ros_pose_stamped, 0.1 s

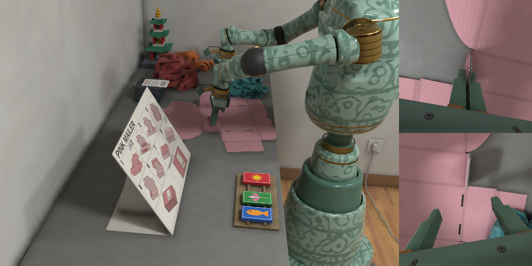R 491 -210 913, 14 5 -99, 49 -87 3, 76. L 501 29 849, 17 4 -98, 19 -98 -1, 2. Base. Camera 395 1504 1659, 9 -86 -50, -99 -12 2
right_pose: {position: {x: 0.4910, y: -0.2097, z: 0.9131}, orientation: {x: -0.964, y: -0.256, z: -0.075, w: 0.004}}
right_gripper: {position: 0.0760}
left_pose: {position: {x: 0.5005, y: 0.0292, z: 0.8492}, orientation: {x: -0.992, y: -0.096, z: -0.087, w: 0.012}}
left_gripper: {position: 0.0020}
base: {forward: 0.0000, left: 0.0000, turn_left: 0.000}

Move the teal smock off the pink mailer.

right_pose: {position: {x: 0.4717, y: -0.2143, z: 0.9136}, orientation: {x: -0.940, y: -0.336, z: -0.063, w: 0.006}}
left_pose: {position: {x: 0.5006, y: 0.0293, z: 0.8495}, orientation: {x: -0.991, y: -0.097, z: -0.086, w: 0.013}}
left_gripper: {position: 0.0000}
base: {forward: 0.0001, left: 0.0000, turn_left: 0.000}
